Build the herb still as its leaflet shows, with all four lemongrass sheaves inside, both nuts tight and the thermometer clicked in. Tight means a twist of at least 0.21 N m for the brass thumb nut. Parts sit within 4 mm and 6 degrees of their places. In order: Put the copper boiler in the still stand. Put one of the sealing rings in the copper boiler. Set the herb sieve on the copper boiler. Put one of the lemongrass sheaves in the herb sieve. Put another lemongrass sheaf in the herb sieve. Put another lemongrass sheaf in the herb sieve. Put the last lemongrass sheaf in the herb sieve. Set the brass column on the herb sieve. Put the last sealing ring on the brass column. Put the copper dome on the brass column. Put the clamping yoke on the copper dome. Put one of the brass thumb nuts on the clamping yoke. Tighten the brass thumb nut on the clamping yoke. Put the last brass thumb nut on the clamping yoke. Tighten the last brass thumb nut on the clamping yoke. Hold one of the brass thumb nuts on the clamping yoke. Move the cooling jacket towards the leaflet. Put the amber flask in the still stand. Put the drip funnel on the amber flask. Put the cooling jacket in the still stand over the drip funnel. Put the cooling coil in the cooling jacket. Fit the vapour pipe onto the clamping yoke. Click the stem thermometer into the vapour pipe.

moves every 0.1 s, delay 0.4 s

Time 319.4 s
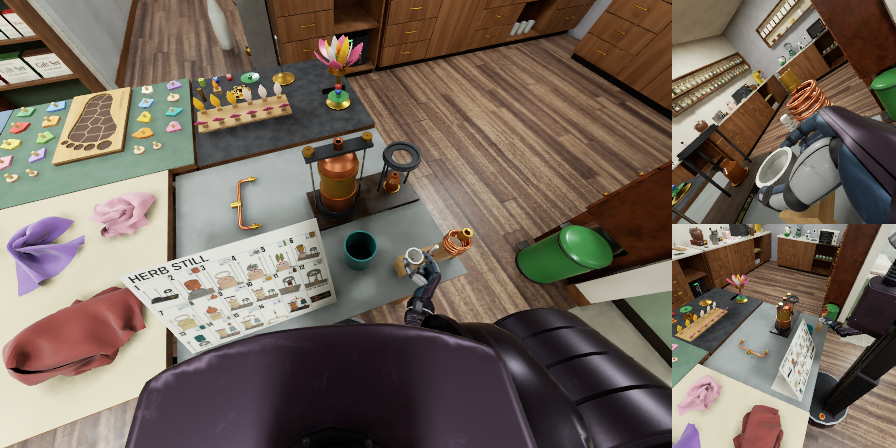C562 R555647301468514594595499533028t512511604i513566605m505537557r492534552l483533547e572608204

R499478503500501500500
R499459507500503500500e502492490
R499453518500504500500e500499499
R499461532500503500500r500501499l500501499
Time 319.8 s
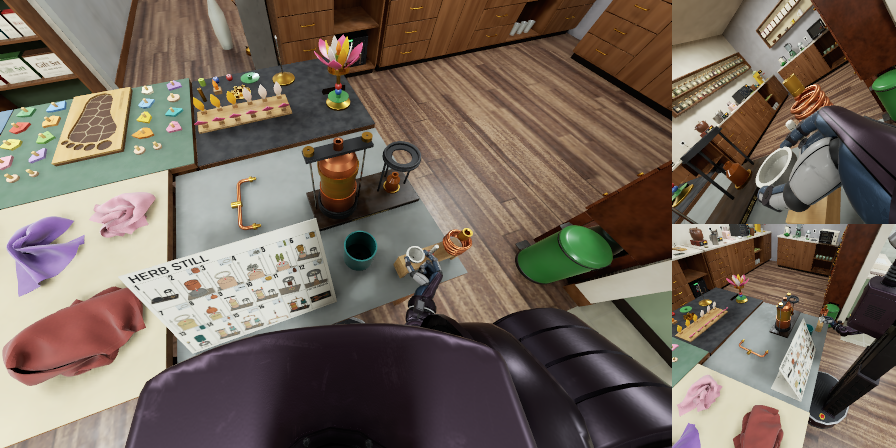C562 R555645301468514594595499533028t512511604i513566605m505537554r492534549l482533545e572607203

R500479545500503500500
R500495552500503500500
R500506554500504500500
R500512554500504500500
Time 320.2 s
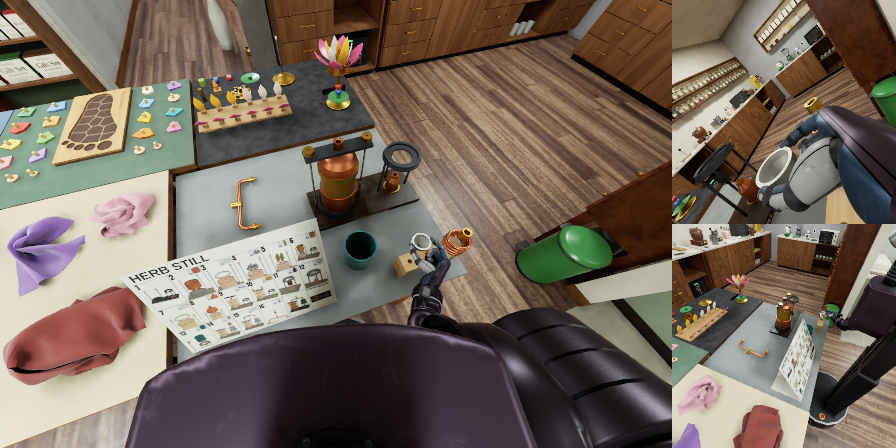C562 R555630306472514595596500529028t512511604i513566605m505538553r492535548l482534544e572606201

R500516553500503500500
R500517553500503500500
R500517553499504500500
R499517552499504500500
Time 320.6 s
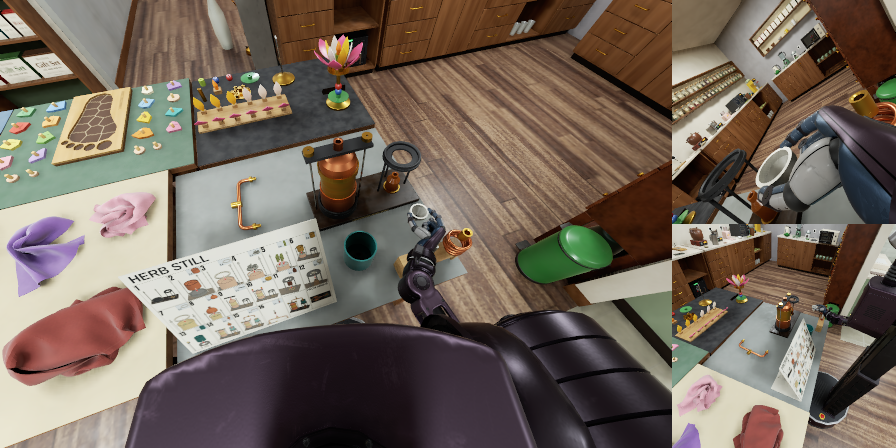C562 R555629330477513596597500523028t513511604i513566605m505538553r492535547l482535543e567618222

R498521547499503500500
R497523541499502500500
R495517542
R492507546
